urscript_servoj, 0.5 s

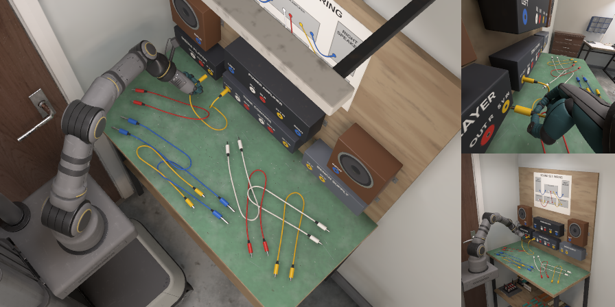R joints -24 38 2 82 129 -64 -17, 592 100 112, 59 2 -81, -15 -98 -13, 0, tips 14 28 90, 16 41 91, 6 38 52. Torso joints 538. Base. Camera 93 -588 1593, 26 28 -92, 74 -68 0
servoj([-0.4208, 0.6558, 0.0296, 1.4352, 2.2587, -1.1174, -0.2899])
rq_move(255)
set_thumb([0.014, 0.028, 0.090])
set_index([0.016, 0.041, 0.091])
set_middle([0.006, 0.038, 0.052])
set_torso([0.538])
set_base([0.000, 0.000, 0.0000])

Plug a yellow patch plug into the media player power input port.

servoj([-0.4019, 0.7056, 0.0369, 1.3484, 2.2731, -1.1275, -0.3291])
rq_move(254)
set_thumb([0.015, 0.039, 0.086])
set_index([0.018, 0.031, 0.084])
set_base([0.000, 0.000, -0.0001])
